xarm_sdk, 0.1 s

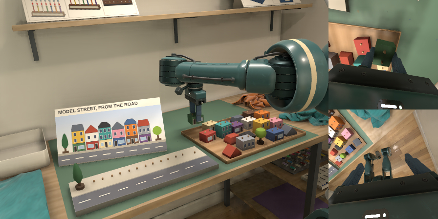R 346 -262 1098, 1 12 -99, -12 -99 -12, 110. L 509 336 872, 0 1 -100, 98 20 1, 43. Base. Camera -556 619 1290, 94 -13 -32, -16 -98 -7
right.set_servo_cartesian([346.5, -261.7, 1098.3, -173.0, 0.5, -6.7])
right.set_gripper_position(850)
left.set_servo_cartesian([509.2, 336.2, 872.5, 179.6, -0.5, 101.7])
left.set_gripper_position(330)
base.move(0.0, 0.0, 0.0)

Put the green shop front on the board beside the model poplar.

right.set_servo_cartesian([346.5, -261.8, 1098.0, -173.0, 0.5, -6.8])
left.set_servo_cartesian([481.7, 352.2, 912.5, 180.0, -0.3, 102.2])
left.set_gripper_position(254)
